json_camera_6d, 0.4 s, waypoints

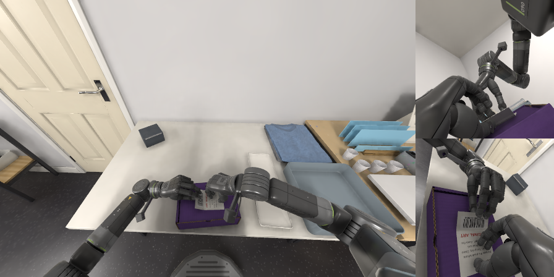R 32 229 540, -1 73 69, -81 -41 42, 21, tips 15 29 124, 24 64 125, 6 65 125, -10 40 66, -21 39 59. L -43 219 529, 92 33 20, -37 66 65, 19, tips 15 -29 124, 24 -63 125, 7 -63 125, -10 -40 66, -21 -39 59. Base. Head 0 41. Camera 1408, 0 -73 -68
{"right": {"position": [0.032, 0.229, 0.540], "rotation": [-0.584, 0.555, -0.592, -0.812, -0.408, 0.419], "gripper": 0.021, "thumb": [0.015, 0.029, 0.124], "index": [0.024, 0.064, 0.125], "middle": [0.006, 0.065, 0.125], "ring": [-0.010, 0.040, 0.066], "little": [-0.021, 0.039, 0.059]}, "left": {"position": [-0.043, 0.219, 0.529], "rotation": [-0.085, 0.676, -0.732, -0.374, 0.660, 0.652], "gripper": 0.019, "thumb": [0.015, -0.029, 0.124], "index": [0.024, -0.063, 0.125], "middle": [0.007, -0.063, 0.125], "ring": [-0.010, -0.040, 0.066], "little": [-0.021, -0.039, 0.059]}, "base": [0.000, 0.000, 0.000], "head": [0.001, 0.721]}

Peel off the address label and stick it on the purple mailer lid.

{"right": {"position": [0.034, 0.234, 0.544], "rotation": [-0.585, 0.553, -0.593, -0.811, -0.397, 0.430], "gripper": 0.025, "thumb": [0.015, 0.028, 0.124], "index": [0.025, 0.070, 0.126], "middle": [0.006, 0.066, 0.126], "ring": [-0.010, 0.040, 0.067], "little": [-0.021, 0.039, 0.059]}, "left": {"position": [-0.061, 0.215, 0.527], "rotation": [-0.084, 0.674, -0.734, -0.372, 0.662, 0.651], "gripper": 0.020, "thumb": [0.015, -0.028, 0.125], "index": [0.024, -0.063, 0.125], "middle": [0.007, -0.062, 0.125], "ring": [-0.010, -0.041, 0.066], "little": [-0.022, -0.039, 0.059]}, "base": [0.000, 0.000, 0.000], "head": [0.001, 0.721]}
